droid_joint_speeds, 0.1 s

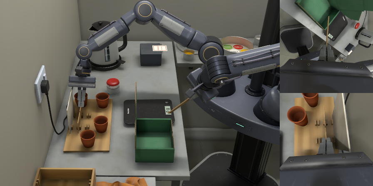R joints 52 48 28 63 -3 52 -86, 587 -478 70, 45 36 -82, 71 -70 8, 2. L joints -5 30 28 92 2 64 25, 408 -40 246, -19 -52 -83, -6 -84 54, 2. Torso joints 505. Base. Camera 1325 585 1046, -58 -56 -58, -70 72 1

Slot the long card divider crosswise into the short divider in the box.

[0.02, -0.30, 0.10, -0.06, 0.10, 0.36, 0.05, 1.00, -0.25, 0.00, -0.07, 0.02, -0.43, -0.20, -0.08, 1.00, 0.001, 0.000, 0.000, 0.00]
